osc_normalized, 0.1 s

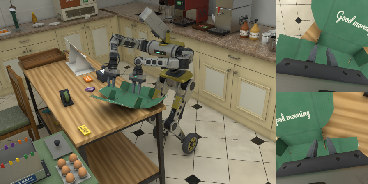R 598 -62 936, 33 5 -94, 16 -99 0, 30. L 553 147 928, 31 6 -95, 24 -97 1, 30. Base. Camera 1684 1322 1781, -62 -63 -46, -68 73 -8

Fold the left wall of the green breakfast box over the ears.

[0.000, 0.002, -0.009, 0.000, 0.000, 0.000, 0.46, 0.009, 0.023, 0.001, 0.004, -0.006, -0.021, 0.46, 0.000, 0.000, 0.000]
